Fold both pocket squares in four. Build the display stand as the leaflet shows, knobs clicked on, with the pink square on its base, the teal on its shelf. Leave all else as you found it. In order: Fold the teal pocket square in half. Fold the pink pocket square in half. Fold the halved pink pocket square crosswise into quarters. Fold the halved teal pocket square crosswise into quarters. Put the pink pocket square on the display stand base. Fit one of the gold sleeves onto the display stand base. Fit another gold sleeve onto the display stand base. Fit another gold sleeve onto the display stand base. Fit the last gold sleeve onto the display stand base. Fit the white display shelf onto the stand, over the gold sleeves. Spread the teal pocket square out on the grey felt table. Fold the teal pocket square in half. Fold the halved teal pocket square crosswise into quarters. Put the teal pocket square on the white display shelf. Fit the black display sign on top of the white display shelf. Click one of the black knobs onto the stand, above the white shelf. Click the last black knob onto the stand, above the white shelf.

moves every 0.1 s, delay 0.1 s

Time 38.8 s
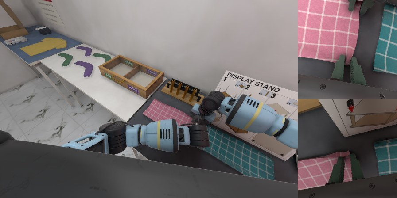C550 R570646327496600503580505441015e619574267 L553645303516594531581505441014e467599287 E508550

R497502503 L495503504
R497503502500500500496 L496503504500499501497
R497503503 L495504504
R497503502500500501495 L496504503499500501495
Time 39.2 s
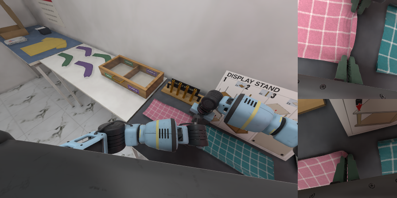C550 R569646328496600504580505441004e618574268 L552645304516594532581506442005e466599288 E508550

R496503502 L495504503
R497503502 L495504504
R498503502
hold
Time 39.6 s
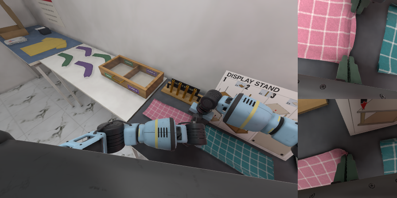C550 R568646329495600504580506441002e617575269 L551645305516594531581506441002e465599288 E508550

hold
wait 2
R494495505501500500500 L492496505501500501500
R488486509 L486486510
R482473514502500500500 L482473514502500500500
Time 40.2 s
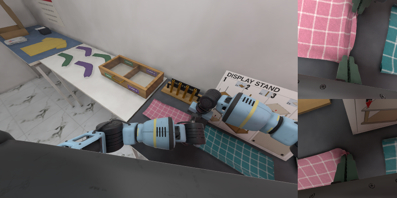C550 R566645330495600504580507441002e616574269 L549643306515594532581507441002e463599289 E508550

R478465516502500500500 L478466516503500500500
R477463517502500500500 L476464518503501500500
R475464518503500501500 L475464519503501500500
R472469520503501501500e481487519 L472469521503501501500e476486517
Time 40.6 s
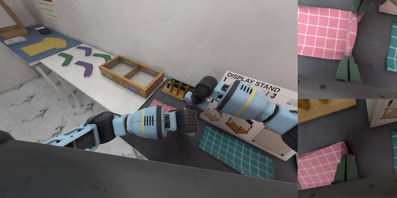C550 R556630337495600508580509441002e612570276 L539628314516592536580509441002e456595295 E508550

R469476523504501501500e476488521 L468476524504501501500e472486516
R465488526505500502500 L465489526505500502500
R462501527505500502500 L463501527505500502500
R463512527505501502500 L464512527505500502500
